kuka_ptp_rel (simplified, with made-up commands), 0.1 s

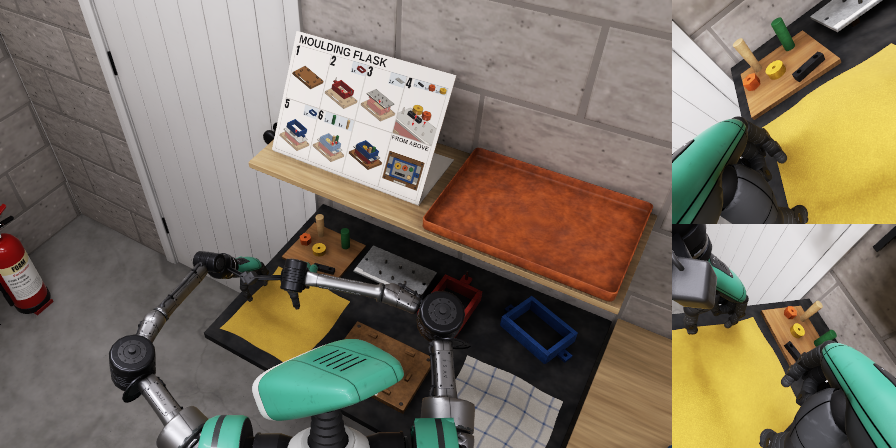R joints 131 8 -89 86 -107 87 -103, 583 94 925, 0 -1 -100, 100 1 0, 32, tips 15 15 124, 15 79 125, 6 44 74, -10 40 66, -22 39 60. L joints -53 131 69 77 116 -50 -12, 691 221 817, -6 -10 -99, -83 56 0, 32, tips 15 -15 125, 15 -79 125, 6 -44 74, -10 -40 66, -21 -39 60. Torso joints 89. Base. Camera -440 -71 2186, 71 4 -70, 1 -100 -4

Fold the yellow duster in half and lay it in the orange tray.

R: PTP_REL {A1 -0.10, A2 0.21, A3 -0.22, A4 0.57, A5 -0.32, A6 0.20, A7 1.41}
R: GRIP(31.9)
L: GRIP(31.5)
